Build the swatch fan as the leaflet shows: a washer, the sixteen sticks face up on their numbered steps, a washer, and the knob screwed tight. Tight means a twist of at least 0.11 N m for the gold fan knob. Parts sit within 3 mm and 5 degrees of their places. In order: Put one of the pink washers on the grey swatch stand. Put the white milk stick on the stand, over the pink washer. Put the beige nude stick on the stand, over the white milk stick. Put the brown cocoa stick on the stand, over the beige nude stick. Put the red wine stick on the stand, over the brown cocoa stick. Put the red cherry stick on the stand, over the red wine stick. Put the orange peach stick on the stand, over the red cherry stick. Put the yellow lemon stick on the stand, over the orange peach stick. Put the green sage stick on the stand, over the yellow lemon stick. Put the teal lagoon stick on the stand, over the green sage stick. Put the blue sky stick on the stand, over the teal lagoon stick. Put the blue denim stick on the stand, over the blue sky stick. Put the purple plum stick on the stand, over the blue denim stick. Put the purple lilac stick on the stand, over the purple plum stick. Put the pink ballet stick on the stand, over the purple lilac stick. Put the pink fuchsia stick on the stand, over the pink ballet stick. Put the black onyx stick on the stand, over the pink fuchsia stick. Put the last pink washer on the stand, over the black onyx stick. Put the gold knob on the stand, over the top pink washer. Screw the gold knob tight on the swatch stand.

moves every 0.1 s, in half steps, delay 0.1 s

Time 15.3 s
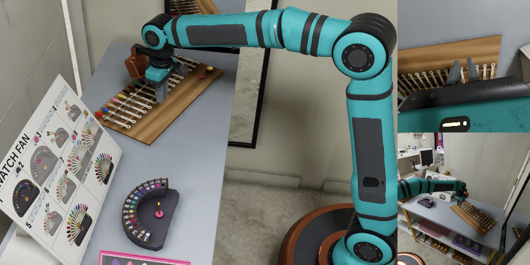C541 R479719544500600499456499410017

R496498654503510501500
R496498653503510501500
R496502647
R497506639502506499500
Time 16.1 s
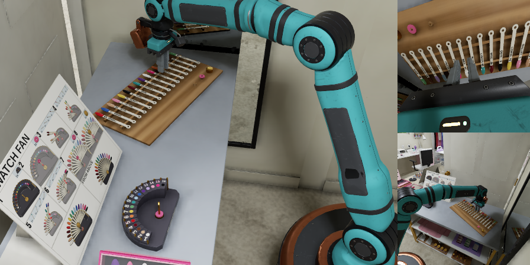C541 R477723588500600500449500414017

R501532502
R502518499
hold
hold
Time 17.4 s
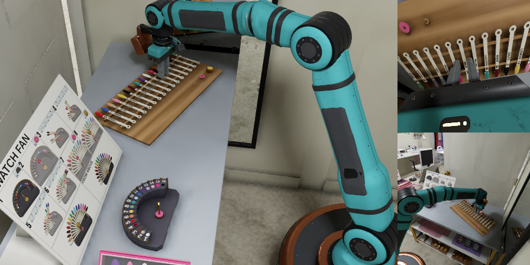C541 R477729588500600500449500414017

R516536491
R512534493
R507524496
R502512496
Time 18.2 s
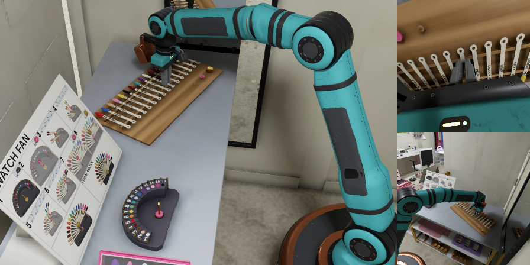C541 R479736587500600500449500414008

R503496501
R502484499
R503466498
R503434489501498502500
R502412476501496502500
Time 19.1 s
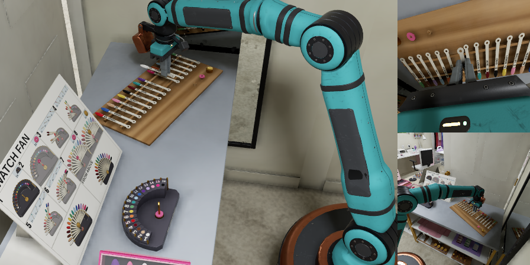C541 R479722580500600500453500412008

R504490349498454501500
R502496345497446499500
R503498344498440501500
R502498345498438500500
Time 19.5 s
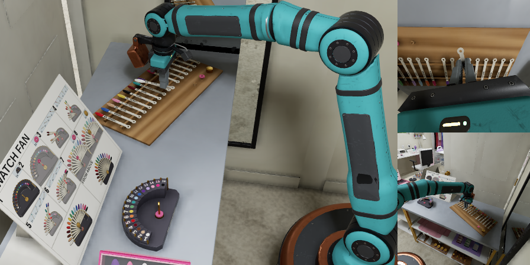C541 R480719556500600501475501403008

R503498345498436500500
R501496346498436500500
R502496346500434500500
R502498345500434500500
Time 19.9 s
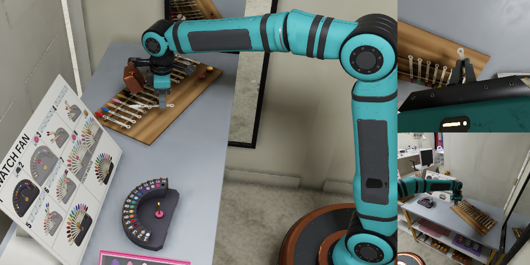C541 R480719527500600500517500401008

R503498345498436500500
R502498345498436499500
R501498346498436499500
R500496345497434501500
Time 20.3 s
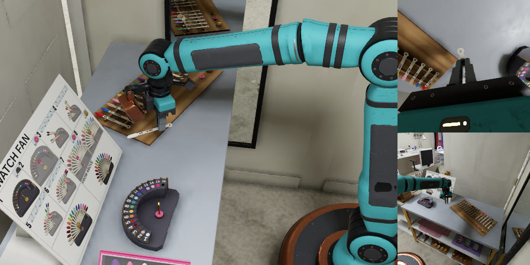C541 R480719501500600501552501415008

R502498344497436501500
R501498345497436500500
R503498344499442501500
R502498345500448500500
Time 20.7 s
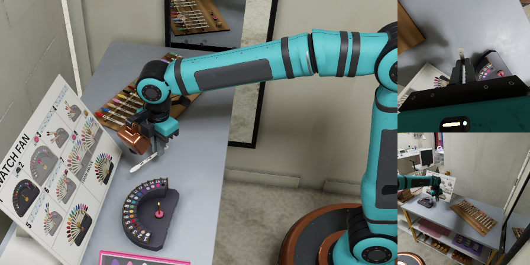C541 R480719478500600501577500436008

R503498345498458501500
R500498349497466499500
R501498365497476499500
R501500388
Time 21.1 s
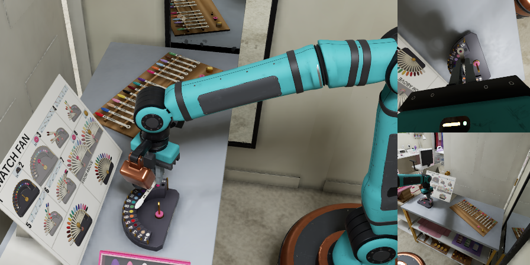C541 R480719449500600501592501461008

R501506418498494501500
R500510444498498501500
R501512470
R501512485
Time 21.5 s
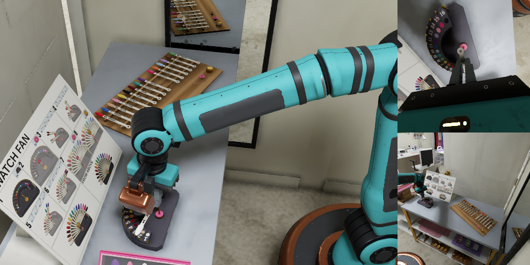C541 R480720436500600500594500465008

R500508496
hold
hold
hold
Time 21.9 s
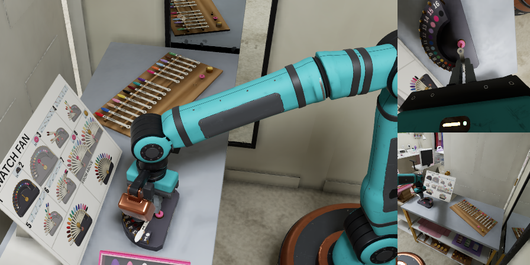C541 R480722434500600500594500465008

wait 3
R503498501
hold
hold
R501500502
R501502504
R501506504
R503508501
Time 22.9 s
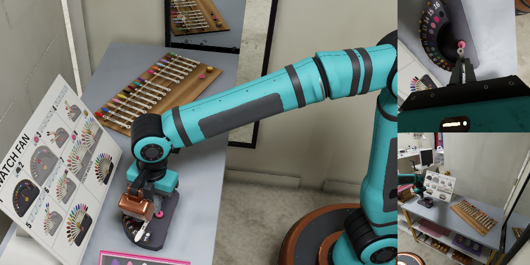C541 R480722435500600500594500465008

R502514499
R502520499
R503536501
R503548501
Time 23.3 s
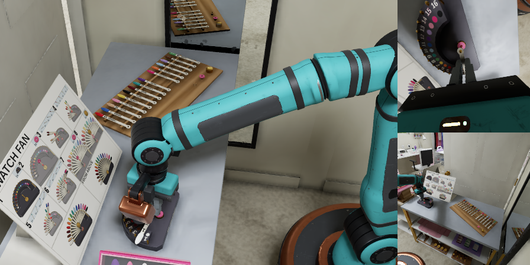C541 R480725435500600500594500465008

R503554501
R502550499
R502530499
hold
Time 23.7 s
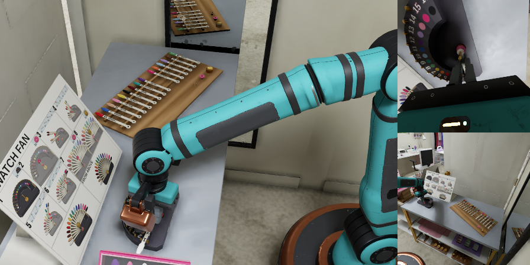C541 R480733435499600499594500465008

hold
R503502501
hold
hold
R503500501502498499510
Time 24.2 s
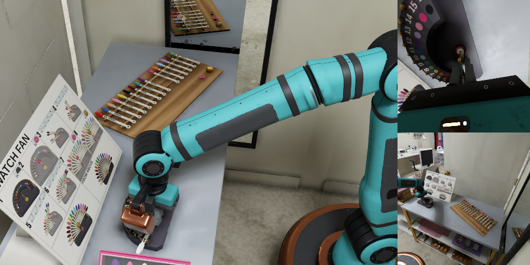C541 R480734434499600499594500465008

R503500501502498499507
hold
hold
R500488500
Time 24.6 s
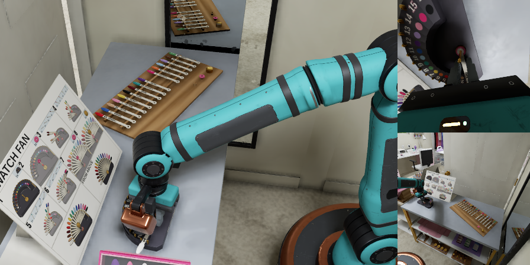C541 R480735435500600500594500466015

R500474500
R501450502
R501422502
R500416517500502500503
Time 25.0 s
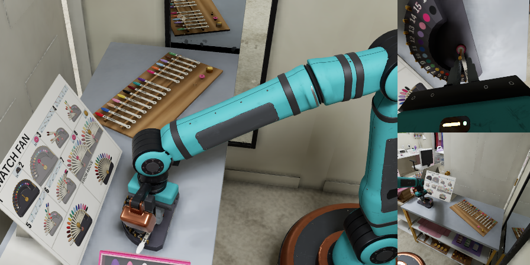C541 R480731435500600500594500466015

R498430541500504500500
R492456577500514500500
R487478614500526500500
R482490640500542500500
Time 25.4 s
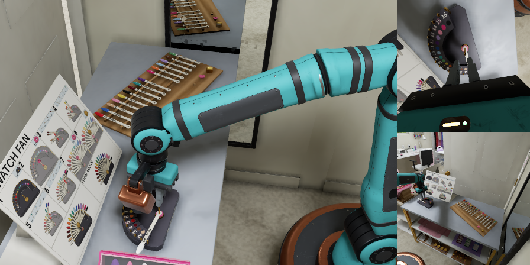C541 R479720440500600500593500464018

R478496654500558500500
R477498656500574500500
R475498655502584499500
R474498656502588499500
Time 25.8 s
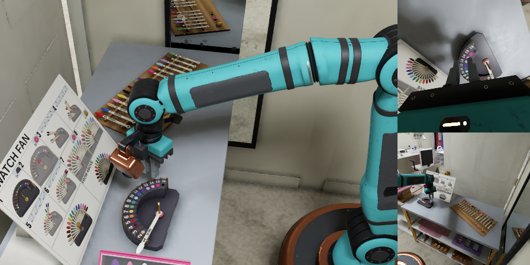C541 R476719464500600499578500438018

R470498655503588500500
R467498655502588501500
R462498653502588501500
R457498653502588501500
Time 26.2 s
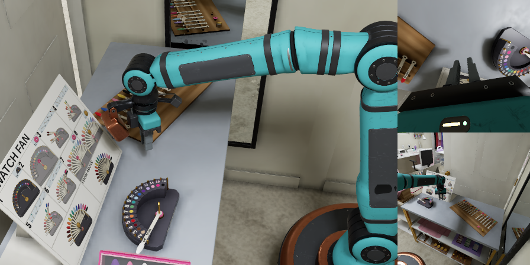C541 R470719491500600499538499407018

R453498651502588499500
R449498649502586500500
R444498648502582500500
R444500642502570500500
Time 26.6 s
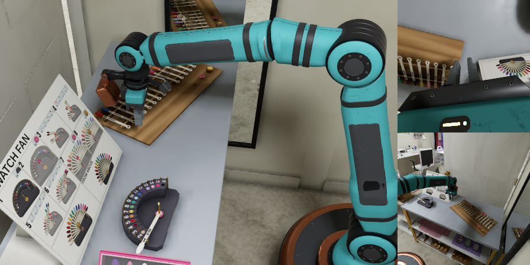C541 R463719516500600499487499401018

R446504636502556500500
R456518610503538501500
R470536578503522501500
R484546542
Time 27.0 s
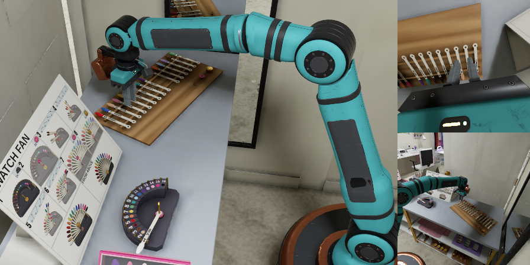C541 R453720540500600499453499412018

R493546516
R498534504
hold
hold
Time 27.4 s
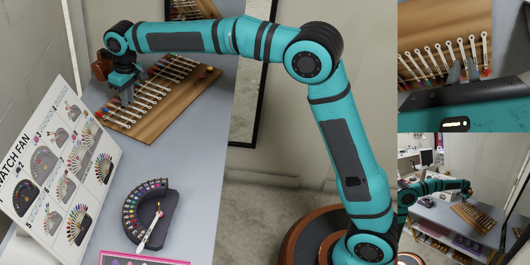C541 R451728545500600500449500414018

hold
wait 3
R502498496
hold
R502496496
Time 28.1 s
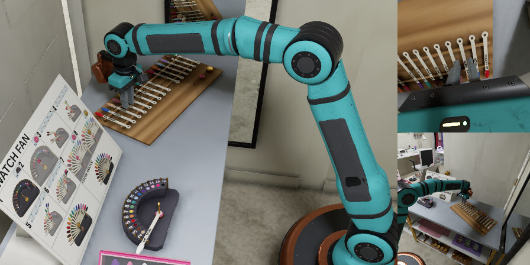C541 R451729545500600500449500414018

hold
hold
R509504495
R514514492
R517528490
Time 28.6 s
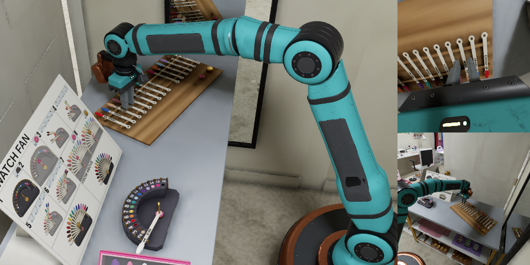C541 R451729545500600500449500414018

R517536490
R512536493
R507524496
R503512498
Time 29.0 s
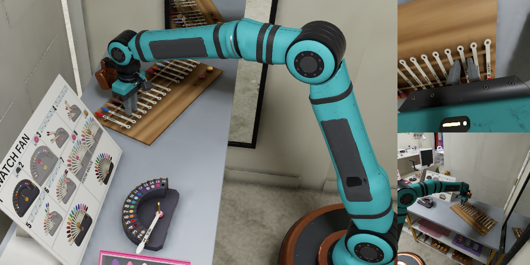C541 R454735543500600500449500414018

R502502499500500500482
hold
hold
hold
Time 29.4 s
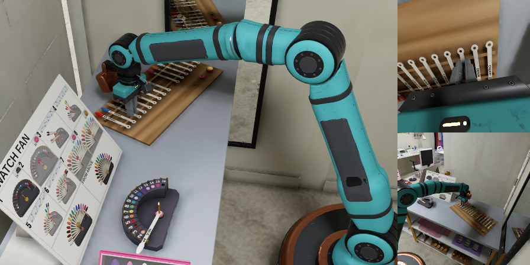C541 R454736543500600500449500414008

R501496497
R501484497
R502468496
R507436491
R513412479
R527412452
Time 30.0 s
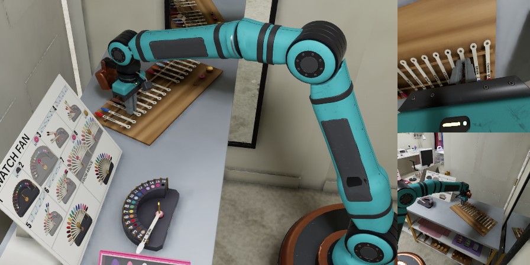C541 R454732543500600500449500414008

R542428422
R557456395
R564478376
R567492366
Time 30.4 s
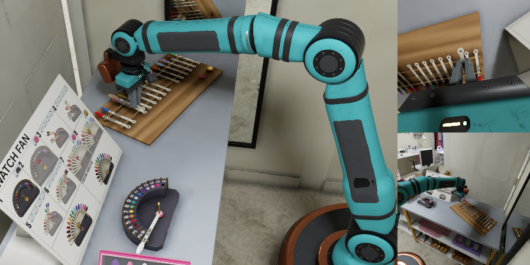C541 R461719530500600500449500414008

R565496362500496500500
R560496358500480500500
R555496357500458500500
R550498354499430498500
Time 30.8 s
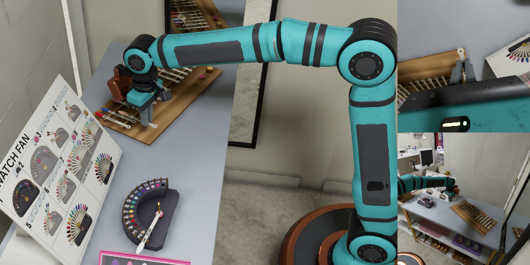C541 R470719509500600501452500412008

R544498352497406499500
R535498350497390499500
R526498348498384500500
R516498348498382500500
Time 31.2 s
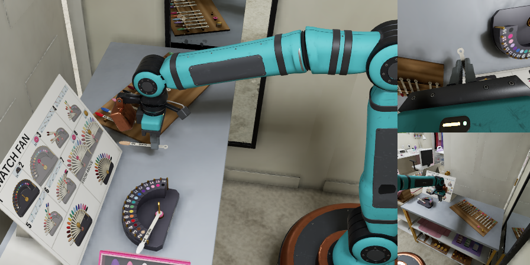C541 R478719485500600501498501400008

R507496345498384500500
R500496346498388499500
R496498350498400499500
R496500366498424499500
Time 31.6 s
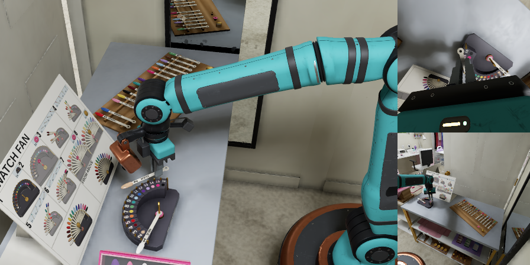C541 R480719456500600501567501426008

R495502388499450499500
R498506418
R496510445498490501500
R500512469
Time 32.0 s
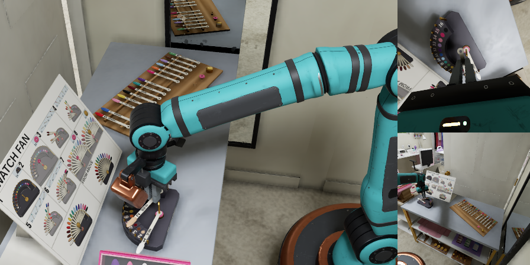C541 R479720439500600501585500447008

R501510486498498501500
R500506496
R500502500
hold
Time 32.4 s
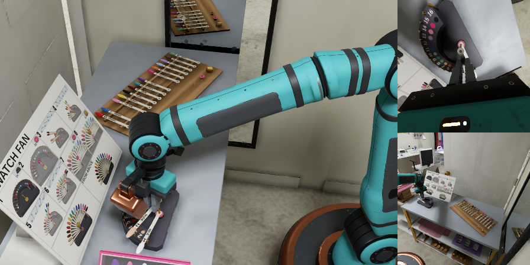C541 R479722435500600500586500448008

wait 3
R501498502
hold
hold
R503500501
R503502501
R503504501
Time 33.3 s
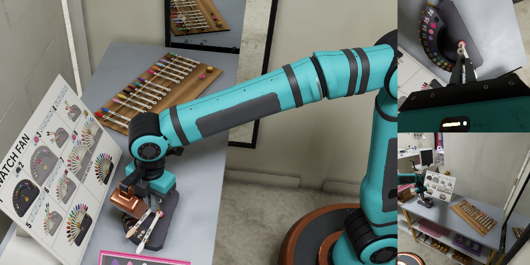C541 R479722435500600500586500448008

R501508502
R501512502
R501520502
R503536501
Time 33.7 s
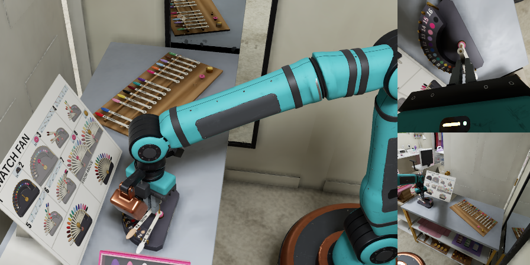C541 R479723435500600500586500448008

R503552501
R503550501
R502548499
R501528502
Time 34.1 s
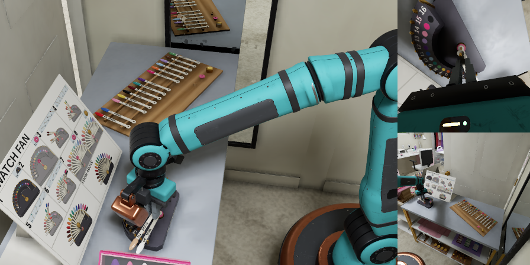C541 R479730435500600500586500448008

hold
hold
hold
R503500501502500499510
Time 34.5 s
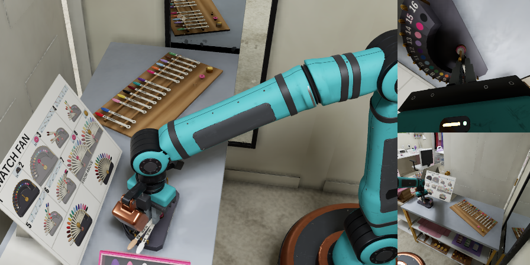C541 R479734435500600499586500448008

R501500502502500499507
hold
hold
R503496501
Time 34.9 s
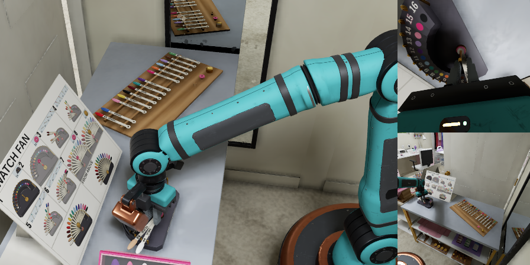C541 R479734435500600500586500448015

R503482501
R503464501
R501434502
R502418508501500502503
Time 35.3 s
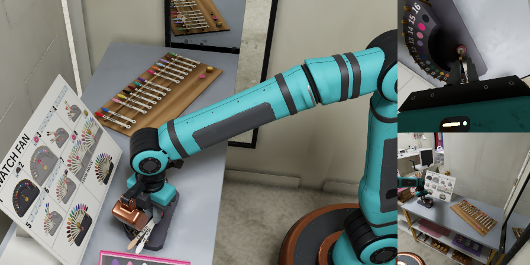C541 R479732435500600500586500448015

R504424533
R507446566500502500500
R510472606500508500500
R514488634500514500500
